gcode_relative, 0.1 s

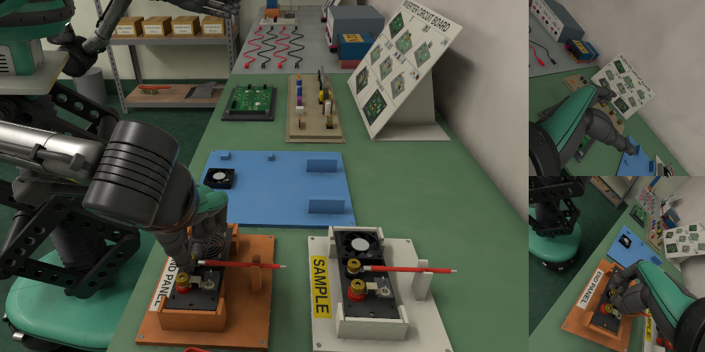R 288 -579 57, 1 0 -100, 34 94 0, 6, tips 11 36 124, 24 56 126, 6 57 125, -10 43 56, -22 42 51. L 447 10 268, 41 -88 -21, -88 -45 13, 96, tips 15 12 123, 21 -106 124, 4 -106 125, -13 -107 122, -28 -104 102. Camera 300 -926 399, 21 80 -56, 96 -27 -3

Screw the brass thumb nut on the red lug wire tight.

T1 G91 G1 X0.3 Y0.3 Z0.0 A-0.1 B-0.1 C9.4 S0.0
T1 M100 (thumb) -0.6 -2.0 1.0
T1 M100 (middle) 0.1 1.5 0.5
T2 G91 G1 X0.0 Y-0.1 Z0.0
